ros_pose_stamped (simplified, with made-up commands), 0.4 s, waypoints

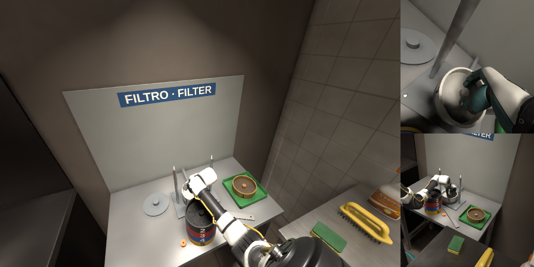R 518 -392 72, 0 0 -100, 98 -18 0, 34, tips 15 23 124, 23 71 125, 7 72 126, -10 40 61, -21 39 55. Base. Camera 62 -61 790, 66 -54 -52, -63 -78 0
pose: {position: {x: 0.5183, y: -0.3923, z: 0.0718}, orientation: {x: -0.768, y: -0.641, z: 0.001, w: 0.002}}
gripper: {position: 0.0340}
thumb: {thumb_x: 0.0150, thumb_y: 0.0225, thumb_z: 0.1243}
index: {index_x: 0.0233, index_y: 0.0713, index_z: 0.1255}
middle: {middle_x: 0.0067, middle_y: 0.0717, middle_z: 0.1255}
ring: {ring_x: -0.0100, ring_y: 0.0403, ring_z: 0.0610}
little: {little_x: -0.0214, little_y: 0.0391, little_z: 0.0553}
base: {forward: 0.0000, left: 0.0000, turn_left: 0.000}

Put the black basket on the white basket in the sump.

pose: {position: {x: 0.5104, y: -0.3878, z: 0.1168}, orientation: {x: -0.773, y: -0.634, z: 0.000, w: 0.000}}
gripper: {position: 0.0357}
thumb: {thumb_x: 0.0151, thumb_y: 0.0210, thumb_z: 0.1243}
index: {index_x: 0.0234, index_y: 0.0725, index_z: 0.1255}
middle: {middle_x: 0.0067, middle_y: 0.0729, middle_z: 0.1256}
ring: {ring_x: -0.0100, ring_y: 0.0403, ring_z: 0.0630}
little: {little_x: -0.0214, little_y: 0.0401, little_z: 0.0583}
base: {forward: -0.0001, left: -0.0002, turn_left: 0.000}
